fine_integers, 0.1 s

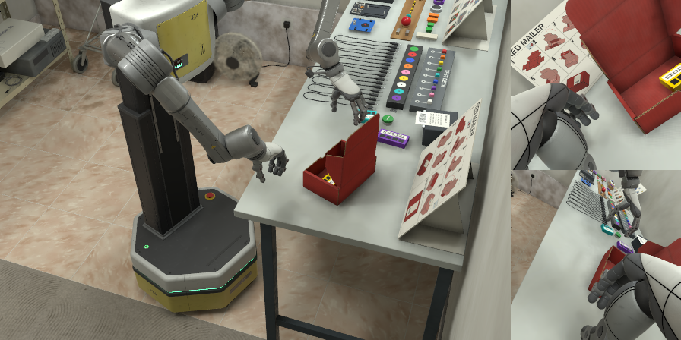R 553 -118 977, 0 0 -100, 1 100 0, 32, tips 15 27 134, 24 74 136, 6 75 135, -11 75 131. L 550 299 947, 0 0 -100, -100 3 0, 85, tips 10 0 134, 25 -101 136, 6 -101 136, -12 -102 132. Base. Camera 1472 -1158 2240, -51 54 -67, 76 65 -4
55322,-11811,97706,-117,-31393,-41,3182,1464,2662,13403,2437,7438,13583,617,7489,13547,-1142,7528,13112,54999,29877,94658,-21897,22492,-35,8493,1031,-24,13429,2501,-10124,13564,604,-10150,13559,-1153,-10211,13154,0,0,0

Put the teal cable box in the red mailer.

55321,-11820,97715,-117,-31393,-30,3190,1434,2676,13400,2436,7454,13586,615,7493,13544,-1140,7533,13109,54739,32373,94649,-21729,22712,96,8485,997,-42,13429,2498,-10144,13561,601,-10170,13560,-1149,-10231,13152,3,1,1
